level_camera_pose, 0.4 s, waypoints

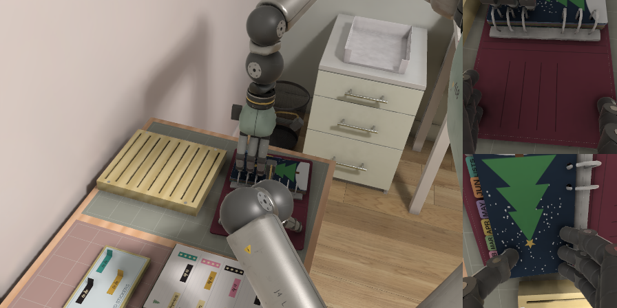R 88 708 843, -2 100 -9, -19 -9 -98, 44, tips 0 -33 145, 23 31 146, 0 28 146, -23 28 146. L 100 722 679, 5 79 61, 98 8 -19, 126, tips 0 76 145, 23 -74 147, 0 -74 147, -23 -75 146. Base. Camera 747, 4 63 77, 100 -6 0
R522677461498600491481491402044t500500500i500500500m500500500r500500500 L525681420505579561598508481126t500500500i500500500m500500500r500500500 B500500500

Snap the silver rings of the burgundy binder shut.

R522678460498600493480493402052i500502500m500508501r500510501 L525682420504579561598510481118t500493502r500509502
